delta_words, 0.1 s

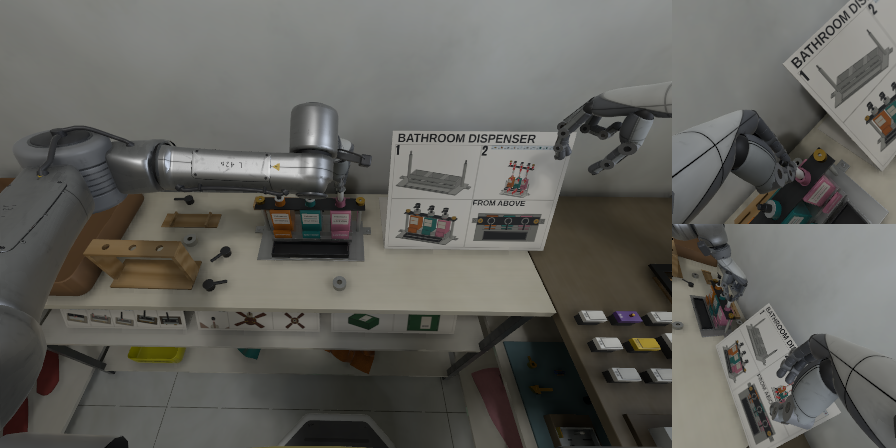R 422 325 410, 0 100 0, -55 0 83, 36, tips 14 24 134, 26 77 136, 7 77 135, -11 43 71. L 11 475 507, 0 100 0, -27 0 -96, 0, tips 17 -39 134, 17 -62 135, 7 -48 68, -12 -47 60. Base. Head 1 51. Camera 652, 0 78 63, 100 0 0

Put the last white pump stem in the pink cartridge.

R right 0 open 1t500501500i500500500m501499500r500500500 L down 13 tipaway 0t500487496i502513495m500501500r500501500 B500500500
